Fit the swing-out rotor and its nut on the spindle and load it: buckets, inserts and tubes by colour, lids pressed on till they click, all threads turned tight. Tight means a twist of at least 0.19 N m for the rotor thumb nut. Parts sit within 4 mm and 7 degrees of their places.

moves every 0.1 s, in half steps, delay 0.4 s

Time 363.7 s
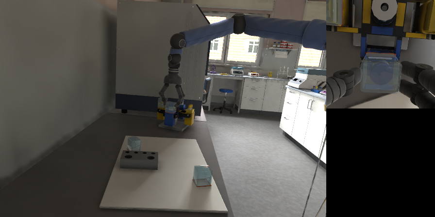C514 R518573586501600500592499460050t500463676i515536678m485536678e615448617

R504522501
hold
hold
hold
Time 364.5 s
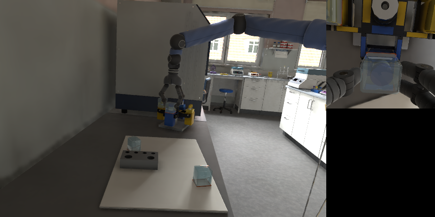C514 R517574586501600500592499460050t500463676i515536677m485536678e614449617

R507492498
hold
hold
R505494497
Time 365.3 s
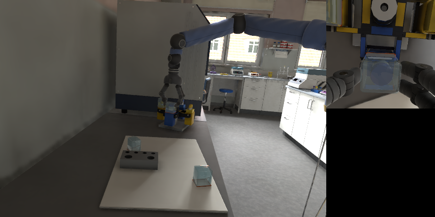C514 R518573586501600500592499460050t500463676i515536678m485536678e615447617

R502488499
hold
hold
hold
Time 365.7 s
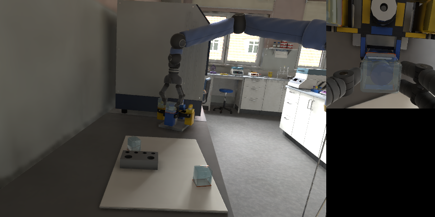C514 R518573586501600500592499460050t500463676i515536678m485536678e615447617

R500494498
R499496498
R500502498
R502508499t500518495i500485496m500485496
R502504499t500506499i500495499m500495499
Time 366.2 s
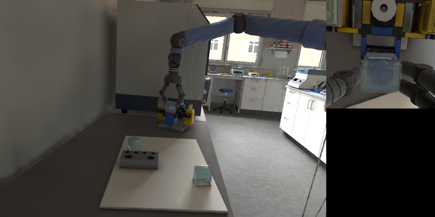C514 R518572586501600500592499460050t500463676i515536678m485536678e615447617

Rt500499500i500501500m500501500
Rt500498500i500502500m500502500
Rt500498500i500503500m500503500
R502498499t500497500i500504500m500504500
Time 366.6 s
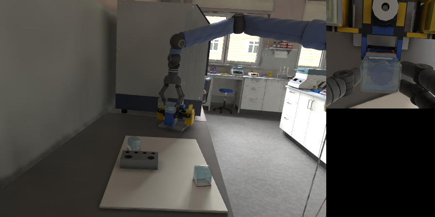C514 R517574586501600500592499460051t500462676i515536678m485536678e614448617

hold
R503492497i500503500
R501474494500498500500
R497458487500496500500i500501500
R489452471500492500500
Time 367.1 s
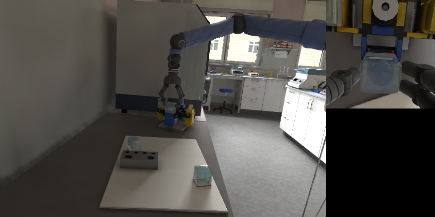C514 R517574586501600500592499460057t500459676i515539678m485539678e614448617

R479456452500486500500
R468470429502478500500t500506499i500495499m500495499e449480449
R459486412502472500500t500501500i500498500m500498500
R451494398500468500500t500509499i500493499m500493499
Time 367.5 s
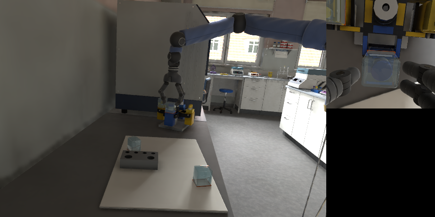C514 R517569584501600500592499462061t500458676i515541678m485541678e614445616

R448498391500466500500t500498501i500501501m500501501
R449496389500464500500t500498501e430494413
R449496389500464502500
R449496389500466502500i500501500
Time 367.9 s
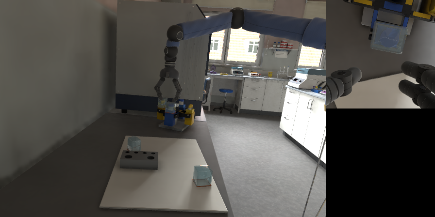C514 R510564571501600500597499476055t500461676i515539677m485538677e606441608

R450500391500466502500
R450504391500466502500
R451510396500466502500e444510398
R455518403500468502500
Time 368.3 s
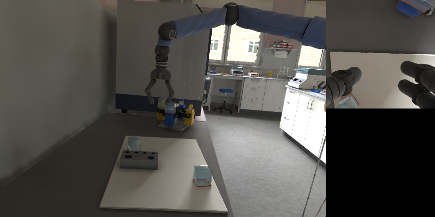C514 R497564545501600500600499505057t500460677i515539678m485539678e588439585

R459520412500472502500
R466528426500478502500e462550429
R470534435500480502500e467558439
R477540449500484502500e472552444
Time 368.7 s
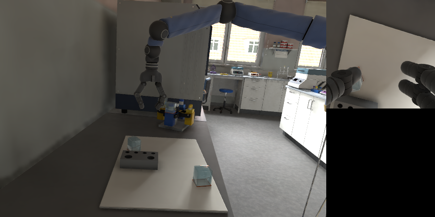C514 R486566525501600500596499527057t500460677i515539678m485539678e579440569

R482542457500486502500
R488550466500490502500
R490554473501492502500
R495552485
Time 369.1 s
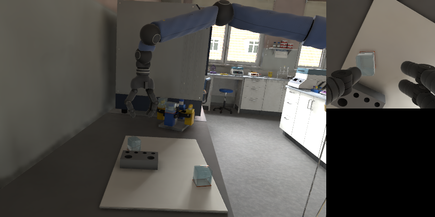C514 R477573507501600500589499546057t500460677i515539678m485539678e570449550

R498540489500498502500
R502522499
R502504499
hold
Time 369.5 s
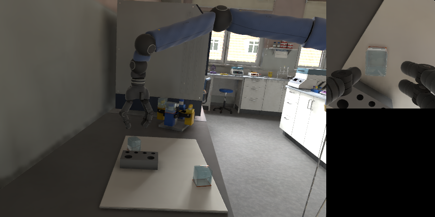C514 R474584501501600501585499552057t500460677i515539678m485539678e568455544

hold
R501518496500502500500
R499542496
R501552496500502500500
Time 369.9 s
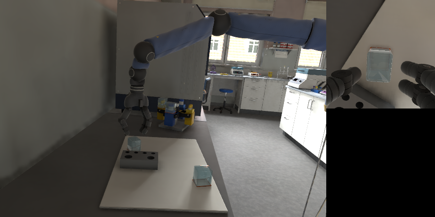C514 R474590500500600500585500553057t500460677i515539678m485539678e567459543

R500542498t500504500i500496500m500495500
R504526499t500512500i500488500m500487500
Rt500512500i500488500
R503496497t500503499i500498499m500498499
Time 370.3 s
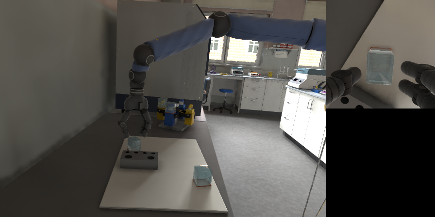C514 R473596500500600500585500552057t500460677i515539678m485539678e566465541

R503498497t500510496i500494497m500493497
Rt500519493i500487496m500486495
Rt500524491i500483495m500481494
Rt500522493
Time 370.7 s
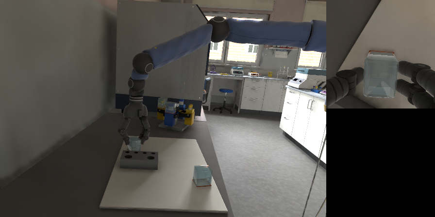C514 R473601500500600500586500551043t500466677i515532679m485532679e566467541

Rt500523492i500482495m500480494
R502492499
R502472499
R504448499
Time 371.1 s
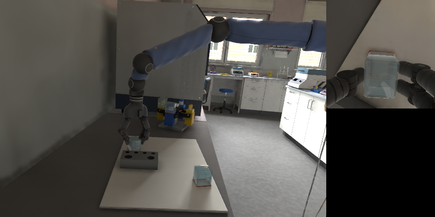C514 R473601500500600500586500551041t500468676i515532677m485531678e566467540

R504420499
R506406499
R507406504500502500500
R512420511500504498500
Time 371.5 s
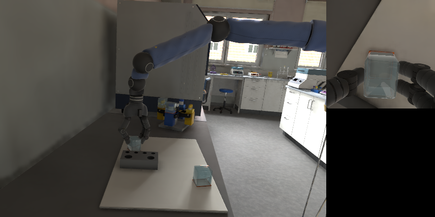C514 R473598500500600500586500551040t500468676i515532677m485531678e566464542

R518432519500506498500
R523436526500508498500e514464526
R532440537500510500500e519460540
R539442544500512500500e523468551
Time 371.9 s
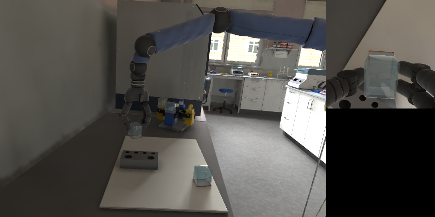C514 R474579501499600500586501551040t500468676i515532677m485531678e569452547

R543450552500514498500
R547458554500516498500
R550464559500518498500
R554468564500520498500
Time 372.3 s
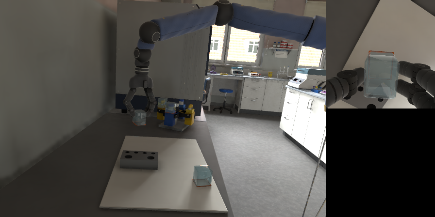C514 R479566508499600500589501545040t500468676i515532677m485531678e574442558

R559474570500522498500
R564480577500522498500
R568482586500524500500e556496585
R575484592500528500500
